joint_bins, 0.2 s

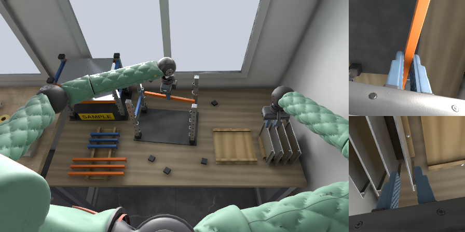R joints 91 74 -115 93 85 -67 16, 712 -648 179, 1 -6 -100, -10 99 -6, 24. L joints 69 9 -81 74 -112 88 145, 847 -139 182, 0 0 -100, 99 -14 0, 11. Torso joints 911. Base. Camera 51 -285 1107, 58 9 -81, 11 -99 -3

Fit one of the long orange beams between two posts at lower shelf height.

128 128 128 128 128 128 128 55 128 129 128 128 128 128 128 0 128 128 128 128
